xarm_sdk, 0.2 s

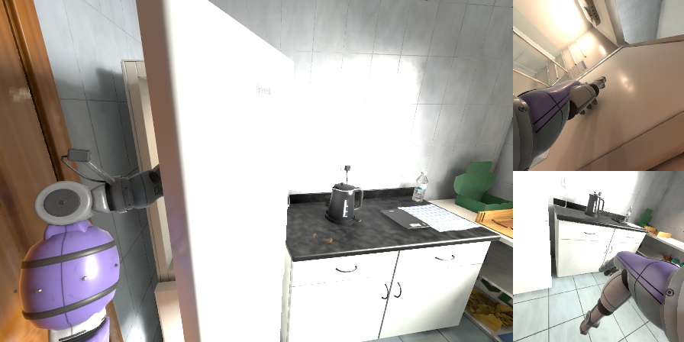R 329 -202 804, 21 31 -93, 97 -20 15, 96, tips 15 -12 123, 21 106 124, 4 106 125, -13 107 122. L 420 257 1348, 23 -97 0, -97 -23 0, 0, tips 64 -96 80, 23 -81 105, 5 -84 111, -13 -78 106. Base. Head 20 17. Camera 89 32 1481, 90 33 -29, 34 -94 0
right.set_servo_cartesian([329.1, -201.7, 804.3, 170.9, -20.0, 81.6])
right.set_gripper_position(850)
right.move_thumb(15.0, -12.1, 123.0)
right.move_index(21.1, 105.7, 124.2)
right.move_middle(4.0, 106.3, 125.3)
right.move_ring(-12.5, 106.7, 121.6)
left.set_servo_cartesian([420.3, 257.0, 1347.6, 3.2, -89.8, 100.2])
left.set_gripper_position(0)
left.move_thumb(64.0, -95.7, 79.5)
left.move_index(22.7, -80.6, 104.6)
left.move_middle(4.5, -84.3, 111.1)
left.move_ring(-13.3, -78.3, 105.8)
base.move(0.0, 0.0, 0.0)
head.move(20.1, 17.1)

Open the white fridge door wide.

right.set_servo_cartesian([329.1, -201.8, 804.5, 170.9, -20.0, 81.6])
right.move_thumb(14.9, -12.0, 123.1)
right.move_index(21.1, 105.6, 124.3)
right.move_ring(-12.6, 106.7, 121.6)
left.set_servo_cartesian([435.4, 204.8, 1348.0, 6.7, -89.8, 91.8])
left.move_thumb(63.8, -96.2, 79.7)
left.move_index(22.7, -80.0, 105.5)
left.move_middle(4.8, -83.4, 110.8)
left.move_ring(-13.3, -78.3, 105.9)
